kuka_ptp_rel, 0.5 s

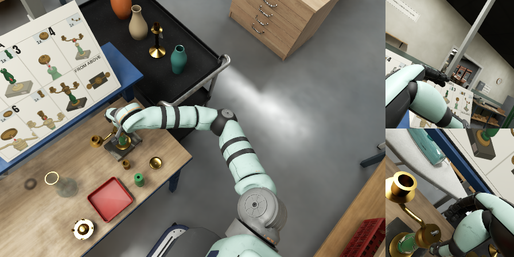R joints 56 52 -44 95 72 -94 81, 574 -236 1068, 0 0 -100, 99 -12 0, 47, tips 12 9 105, 20 69 106, 5 69 106. L joints 35 68 9 111 132 -48 65, 432 229 1434, -3 -100 -6, -96 4 -27, 81, tips 13 10 103, 18 -89 104, 3 -89 105. Torso joints 355. Base. Camera 188 -22 1952, 17 -39 -91, -80 -59 11

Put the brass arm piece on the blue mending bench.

R: PTP_REL {A1 -2.80, A2 -1.80, A3 -1.43, A4 -1.22, A5 -5.56, A6 2.94, A7 1.40}
R: GRIP(47.3)
